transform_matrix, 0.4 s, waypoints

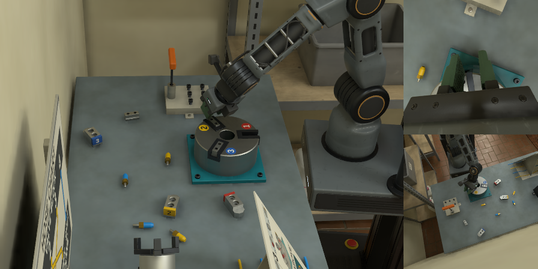R 452 37 101, 33 -43 -84, -79 -61 0, 26. Base. Camera 469 1470 1162, 0 -78 -63, -100 -4 5
matrix: 0.511 -0.792 0.334 0.452 -0.666 -0.610 -0.429 0.037 0.544 -0.003 -0.839 0.101; gripper: 0.026
base: 0.000 0.000 0.000

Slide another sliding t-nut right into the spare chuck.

matrix: 0.508 -0.795 0.333 0.453 -0.670 -0.607 -0.427 0.036 0.542 -0.006 -0.841 0.103
